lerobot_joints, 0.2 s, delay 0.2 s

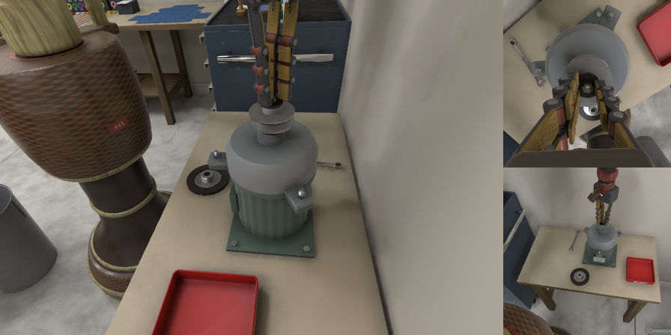R joints -1 24 26 75 0 54 7, 688 10 1013, 0 0 -100, -12 -99 0, 20. Torso joints 254. Camera 881 -316 1191, -45 60 -66, 83 55 -6
{"j1.pos": -0.7, "j2.pos": 24.0, "j3.pos": 26.4, "j4.pos": 74.9, "j5.pos": 0.2, "j6.pos": 54.1, "j7.pos": 7.3, "grip.pos": 15, "t1.pos": 254.1}

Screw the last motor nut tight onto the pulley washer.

{"j1.pos": -0.8, "j2.pos": 24.1, "j3.pos": 26.5, "j4.pos": 74.9, "j5.pos": -0.1, "j6.pos": 54.0, "j7.pos": -47.9, "grip.pos": 15, "t1.pos": 254.0}
